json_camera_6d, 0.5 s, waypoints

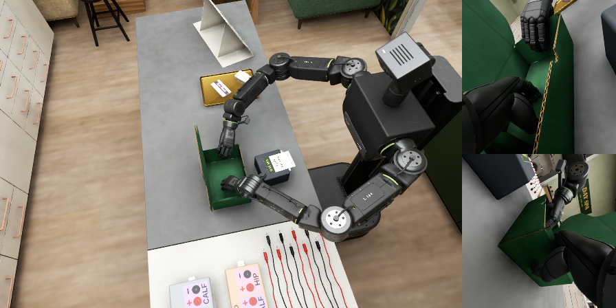R -28 -4 1299, -35 66 67, 7 73 -68, 15, tips 12 29 102, 18 56 105, 4 57 105, -10 58 102, -23 58 91. L 15 142 1237, 4 50 87, 78 53 -34, 46, tips 12 -11 104, 17 -71 105, 3 -69 105, -11 -70 102, -23 -72 92. Base. Camera 1156, -4 -50 -86
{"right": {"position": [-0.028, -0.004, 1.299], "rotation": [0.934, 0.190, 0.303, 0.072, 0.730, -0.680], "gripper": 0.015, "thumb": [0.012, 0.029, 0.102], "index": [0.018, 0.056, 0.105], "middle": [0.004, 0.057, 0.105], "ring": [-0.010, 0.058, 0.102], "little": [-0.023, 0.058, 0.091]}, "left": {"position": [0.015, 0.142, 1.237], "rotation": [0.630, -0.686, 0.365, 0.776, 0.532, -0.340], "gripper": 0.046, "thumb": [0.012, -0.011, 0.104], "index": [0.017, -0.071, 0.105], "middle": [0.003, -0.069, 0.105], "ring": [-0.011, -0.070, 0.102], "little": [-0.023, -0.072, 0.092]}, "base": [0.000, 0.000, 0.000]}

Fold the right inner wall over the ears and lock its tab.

{"right": {"position": [-0.032, -0.004, 1.302], "rotation": [0.934, 0.202, 0.294, 0.060, 0.723, -0.688], "gripper": 0.000, "thumb": [0.018, 0.053, 0.091], "index": [0.017, 0.039, 0.099], "middle": [0.004, 0.048, 0.101], "ring": [-0.010, 0.051, 0.100], "little": [-0.023, 0.055, 0.091]}, "left": {"position": [0.016, 0.149, 1.247], "rotation": [0.631, -0.686, 0.363, 0.774, 0.527, -0.351], "gripper": 0.046, "thumb": [0.013, -0.011, 0.105], "index": [0.017, -0.069, 0.106], "middle": [0.003, -0.068, 0.105], "ring": [-0.011, -0.070, 0.102], "little": [-0.023, -0.072, 0.092]}, "base": [0.000, 0.000, 0.000]}
